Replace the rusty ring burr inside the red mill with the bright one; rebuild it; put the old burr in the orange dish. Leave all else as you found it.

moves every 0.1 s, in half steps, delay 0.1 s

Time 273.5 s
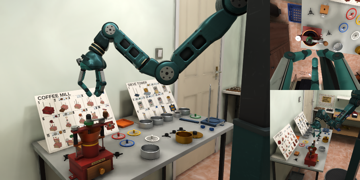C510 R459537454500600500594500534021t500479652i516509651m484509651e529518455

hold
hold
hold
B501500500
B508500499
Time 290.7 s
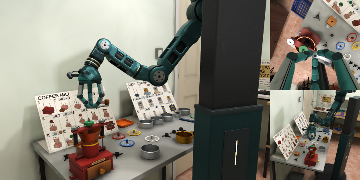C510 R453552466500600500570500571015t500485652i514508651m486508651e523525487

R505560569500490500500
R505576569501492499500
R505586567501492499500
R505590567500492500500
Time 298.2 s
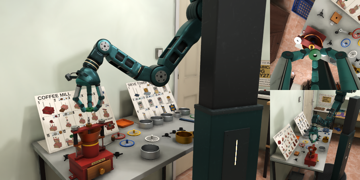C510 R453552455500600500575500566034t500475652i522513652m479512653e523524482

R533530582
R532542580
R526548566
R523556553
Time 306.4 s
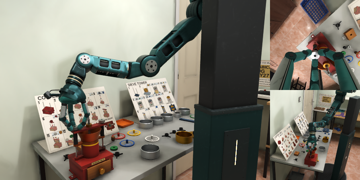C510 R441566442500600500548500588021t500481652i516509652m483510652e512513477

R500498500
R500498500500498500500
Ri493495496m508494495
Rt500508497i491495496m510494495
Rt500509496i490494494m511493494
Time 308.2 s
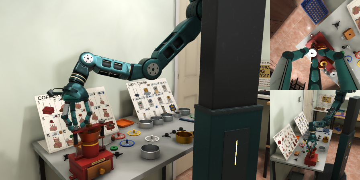C510 R442565444499600499549501587029t500471655i517510652m483510652e516517478

R463500455500520500500t500501498
R434500483t500499500i498499499
R432502512i491495497
R466504549500500500500i491495497
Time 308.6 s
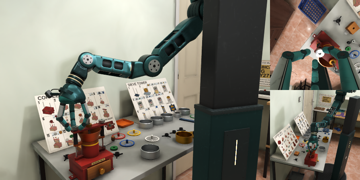C510 R440565438500600500562500578036t500476651i527516654m479512652e512511473

R508500567t500499501i498499500
R546502564501500501500t500499500m508495498
R564498533m512493497
R556502480i501501500m505497499
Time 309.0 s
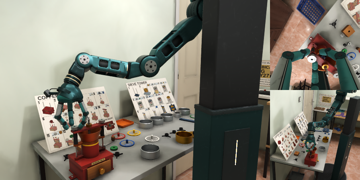C510 R439565446500600500562500578035t500475652i520512652m475515653e513515479

R539510439m501500500
R503514428t500507499
R465510445t500502500m498501500
R435496487t500500501
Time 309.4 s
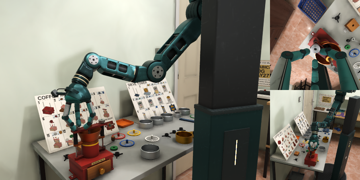C510 R445566439500600500563500578035t500475652i524514652m479512652e518518475

R437500521i489494497m499501500
R467502553i490494497
R507500565t500499500i498499500
R545502559m508495499
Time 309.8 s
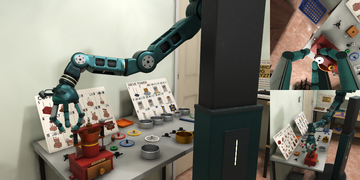C510 R435565440501600499562500578040t500475653i522512652m470517654e509509475

R563498529m511493498
R554500479i501501500m505497499
R540506440t500507498m501500500
R508508429t500513497
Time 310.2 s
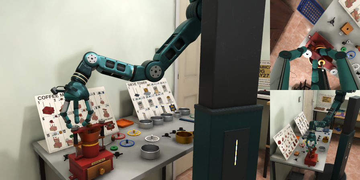C510 R443564446498600499563502578041t500463655i522512652m479512652e518519479

R466500447t500508497
R438494487t500501500m499501500
R434500521i489494498
R465504553t500498501i490494498
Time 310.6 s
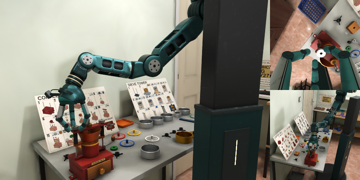C510 R441565437500600500563500578041t500476651i532519654m478513652e512511473

R505500564i497498500
R545502559i501500500m508495498
R564498527m511493497
R557500479m505497499
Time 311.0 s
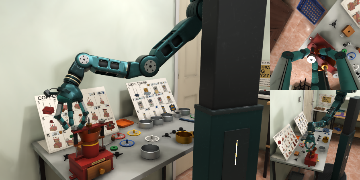C510 R437565445500600500562500578039t500474652i521512652m471517654e513515479

R540506440m501499500
R506506431t500514497m499501500
R465498448t500508498
R437494488t500501499
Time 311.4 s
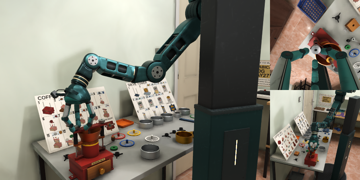C510 R445566439501600500562500578037t500473653i525515653m478513652e518518475

R434500521t500498500i489494497
R465504553i490494497
R505500564i497498499
R545502559m508495498
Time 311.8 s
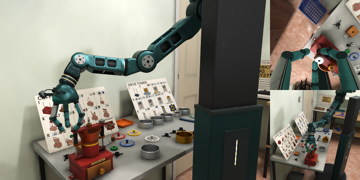C510 R435565440501600499562500578041t500474652i523513652m470517654e509509475

R564498527i501501501m512493498
R557502479m505497499
R539506439t500507498m501499500
R506506431t500514497m499501500
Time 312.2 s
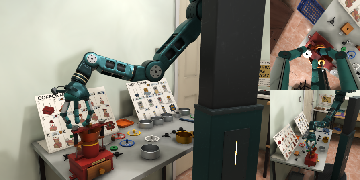C510 R443565446498600499563502578042t500463655i522513652m479512652e518519479

R465498448
R438494487t500501500
R434498521i490494497
R465502553i490494497
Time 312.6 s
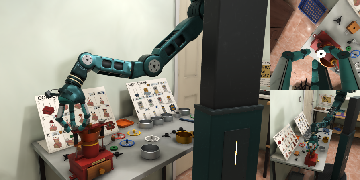C510 R440565437500600500563500578040t500476652i530517654m478513652e512511473

R507502565i497498499
R545502559i500500501m508495498
R563498526i502501500m511493497
R556500478i501501500m505497499
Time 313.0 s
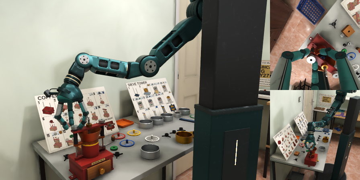C510 R439565446500600500562500578037t500474652i521512652m474515653e513515479

R540506440m501500500
R506506431t500513497
R465498448
R437494488t500501500
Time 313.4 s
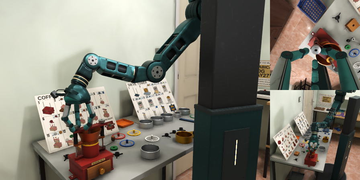C510 R445566439501600500562499578038t500473653i525515653m478513652e518518475

R434500521i489494497
R465504553i491495497
R507500565t500499500i497499500
R546502561
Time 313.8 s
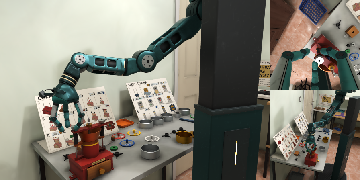C510 R435565440501600499562500578041t500474652i522513652m470517654e509508475

R564498527i501501501m511493497
R556502478m505497499
R540506443m501499500
R507506458t500513497
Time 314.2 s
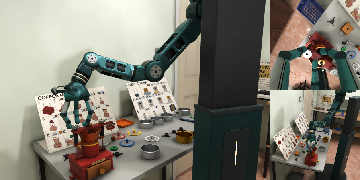C510 R442564447498600499563502578042t500463655i522513653m478513652e518519479

R472498494t500509498m499501500
R466496513t500502500
Rt500499500
R493502504
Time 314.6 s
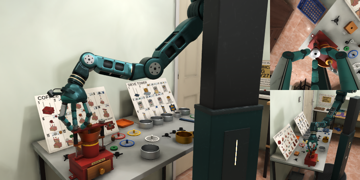C510 R442565441500600500562500578034t500476652i523513653m478513652e514515476

hold
hold
hold
hold
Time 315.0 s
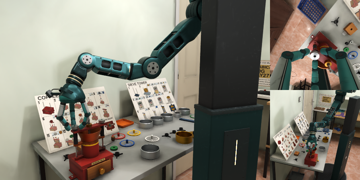C510 R440565442500600500562500578036t500474652i523513653m478513652e514515476

hold
hold
hold
R501500499
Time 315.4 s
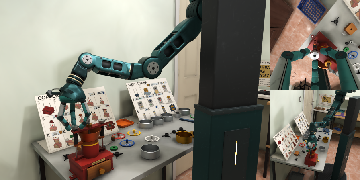C510 R440565442500600500562500578036t500474652i523513653m477513652e514515476

R501502499
hold
hold
hold
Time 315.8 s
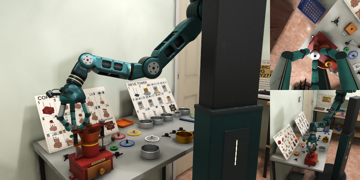C510 R441566442500600500562500578036t500474652i523513653m477513652e514515476

R511498514
R525498523
R533500500
R532502467
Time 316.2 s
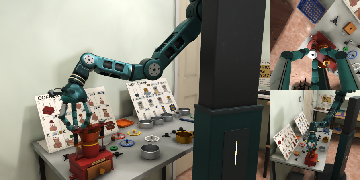C510 R442565443500600500562500578037t500473653i523513653m477513652e516517478

R500500450t500506499
R457498455t500502500
R432496487
R434498518t500499500i490494497
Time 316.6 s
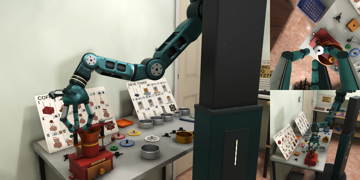C510 R445566438501600500563499578040t500474652i529517654m477513652e515514474

R469502551i492495497
R508500567i498499499
R545502562
R563498529m510494498
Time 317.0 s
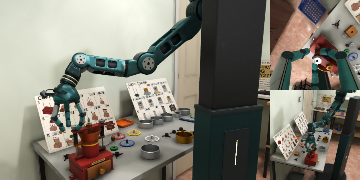C510 R437566443501600500562500578041t500474652i522512652m469518654e511511477

R556502478m504497499
R540506437t500507498m501499500
R506506428t500514497
R465498448
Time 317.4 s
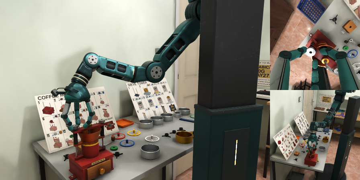C510 R444565444499600499563502578041t500465654i522513652m478513652e519519477

R437494488t500501500i497498500
R434500521i489494497
R463504551i490494497
R505502564i497498499
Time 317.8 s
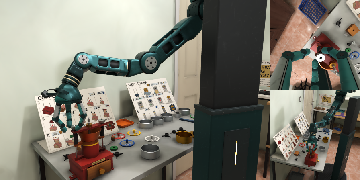C510 R438565438500600500563500578037t500475652i527515653m478513652e509509474

R545502559i500500501
R563498529m511493497
R556500480m505497498
R540506446m501499500
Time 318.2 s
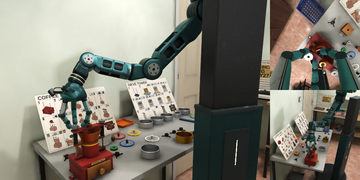C510 R441565447498600499563502578041t500467654i522513653m477514653e516517479

R505504459t500513497
R471498492t500507498
R464496512t500501499
Rt500499500i499500499
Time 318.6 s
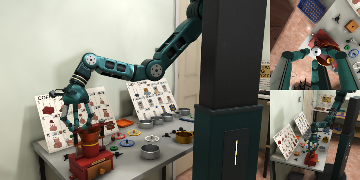C510 R443565440500600500562500578035t500475652i523513653m478513653e516516476

Rt500498501
R500500500
hold
hold
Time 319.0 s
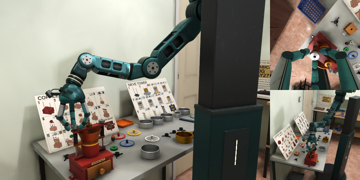C510 R440565442500600500562500578035t500474653i522513652m478513653e514515476

hold
hold
hold
hold
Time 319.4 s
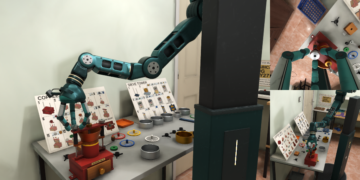C510 R441565442500600500562500578035t500474653i523513652m478513653e514515476

Rt500506500i496497500m505497500
Rt500512500i491495500m510494500
Rt500503499i497498499m504498499
Rt500506497i492495497m509495496
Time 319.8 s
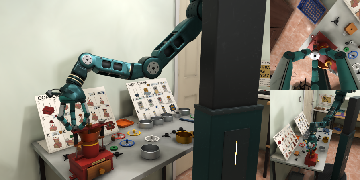C510 R441565442500600500562500578027t500479653i519511652m481511653e514515476

Rt500509495i488493494m513493493
Rt500512495i487492494m514492493
R500490500t500509497i490494496m511494495
R500474500
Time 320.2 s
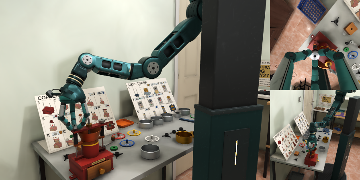C510 R441565442500600500562500578021t500481652i516509652m484509652e514515476

R500462503i490494495
R501460507t500509496i489493494m511493494
R504464516
R506468524t500510496i489493494m512493494
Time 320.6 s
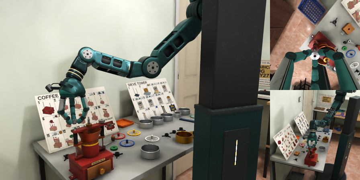C510 R441559442500600500562500578021t500481652i516509652m484509652e514514476

R512476541i489493494
R514480558500502500500t500510495i489493494m512492494
R515492571i489493494m512492494
R515512571501502499500
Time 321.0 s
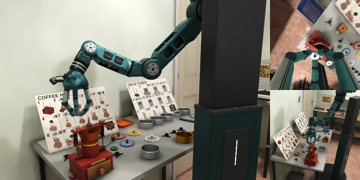C510 R442554448500600500562501578021t500481652i516509652m484509652e515517481

R515532568501502499500
R516548567
R516564567500504500500
R516578567i489492494m512492494
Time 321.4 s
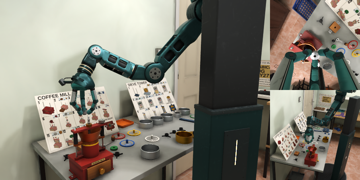C510 R445558463500600500564500577021t500481652i516509652m484509652e519522488

R515586566500504500500i489492494m512492494
R514592561500504500500i489492494m512492494
R514596558i489492494m512492494
R513596557500504500500i489492494m512491494
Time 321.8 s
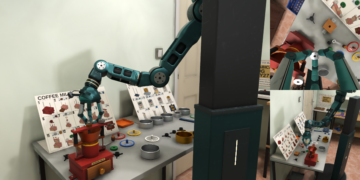C510 R449576478500600500566500575021t500481652i516509652m484509652e526527494

R511594553i489492494m512491494
R510592546500504500500i489492494m511491494
R509586533i489492494m511491493
R505576520i489492494m511491493
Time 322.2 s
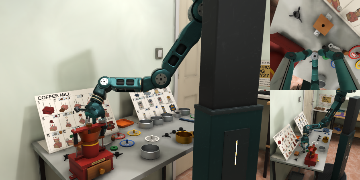C510 R451594488500600500567500574021t500481652i516509652m484509652e529529499

R501562507501500501500t500510496i489492494m511491493
R500550500i489492494m511491494
R499536499i489492494m511491494
R500526500i489492494m511491494
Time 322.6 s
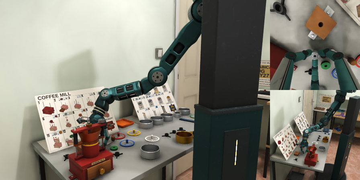C510 R452610492501600500568500573021t500481652i516509652m484509652e525526500

R500516500i489492494m511491494
Ri489491494m511491494
Ri489491494m511491494
Ri489491494m511490494
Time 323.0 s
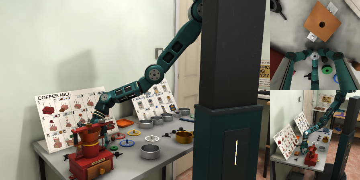C510 R452614492500600500568500573021t500481652i516509652m484509652e522524500

Ri489491494m511490494
Ri489491494m511490494
Ri489491493m511490493
Ri489491493m511490493
Ri489491493m511490493
Ri490491494m510490493
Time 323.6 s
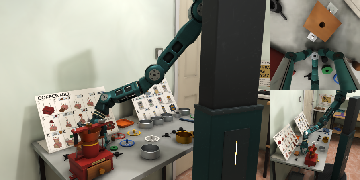C510 R452614492500600500568500573020t500481652i516509651m484509652e522524500

Ri490491494m510490493
Rt500505498i495495497m505495497
R500500500t500499500i499500500m500500501
Ri501500500m499500500
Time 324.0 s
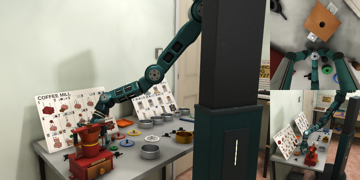C510 R452614492500600500568500573021t500481652i516510651m484509652e522524500

Rt500498500i501501500m499501500
Rt500498500i502501500m499501500
Rt500497500i502501500m498501500
R500490500t500495500i504503500m495503500
R500472500
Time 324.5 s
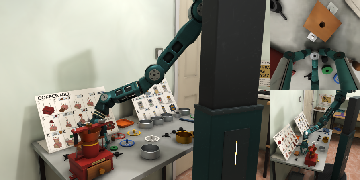C510 R452614492500600500568500573027t500477652i519511652m482511652e522524500

R502446496500498500500
R505422490500494500500i502501501
R509402480500488500500
R514394471500480500500
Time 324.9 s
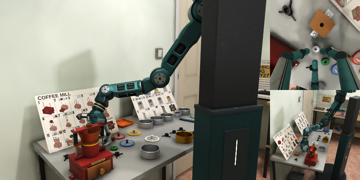C510 R452604491500600500567500575035t500474652i522513652m477513652e528528499

R515392464500476500500
R514392459499474499500
R514394457500472497500
R514392457500470497500
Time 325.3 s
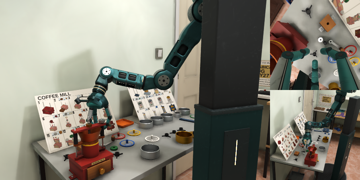C510 R455582484499600500554501584036t500474652i523513653m477513652e531530497

R516400452499468499500
R517416451499466499500
R520438445500464500500
R520462443500462500500
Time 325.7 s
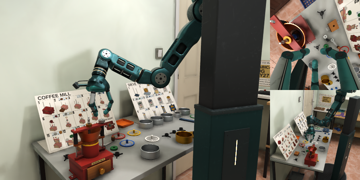C510 R459560473500600500531500595036t500474652i523513653m477513652e527528494

R519488444499464499500
R515510455500470497500
R512526469500480497500
R505534487
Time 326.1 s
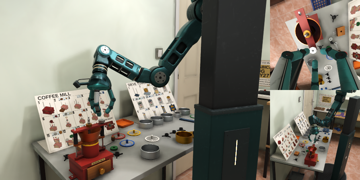C510 R463559462500600500508500600036t500474652i523513653m477513652e525526489

R503534497499498501500
R501530501
R500520500
hold
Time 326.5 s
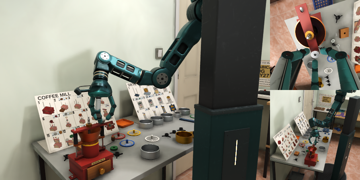C510 R463565461500600500506500600036t500474652i523513653m477513652e527527489

hold
hold
hold
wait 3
R501500521
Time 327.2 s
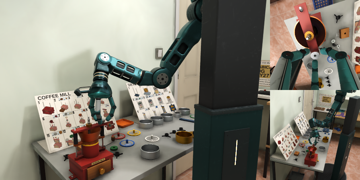C510 R463566461500600500506500600036t500474652i523513653m477513652e527528489

R505498534
R528498518
R546500490
R528502460t500507498
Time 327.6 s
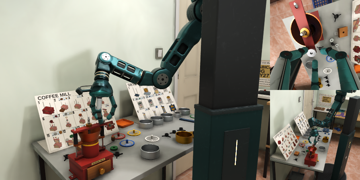C510 R465565465500600499506501600040t500468654i523513653m477513652e529529491

R492500442t500502500
R453500451i497498499
R433500475i490494497
R443500521i491495497
